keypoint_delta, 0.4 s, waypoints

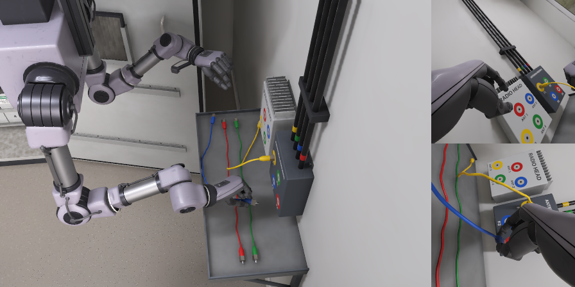R 83 1094 639, 68 71 -16, 52 -32 79, 2, tips 13 34 123, 21 58 125, 5 45 63, -12 43 56, -28 40 51. L 25 935 978, 63 55 -55, -38 83 40, 13, tips 15 -27 125, 22 -66 125, 5 -44 74, -11 -40 66, -27 -37 60. Base. Camera 1211, -1 79 62, 100 1 0

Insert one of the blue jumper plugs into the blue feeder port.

R527488509516493577499493574t505522491i498477489m500500500r500500500l500500500 L500500500502496499499503503t500500500i500500500m500500500r500500500l500500499 B500500500
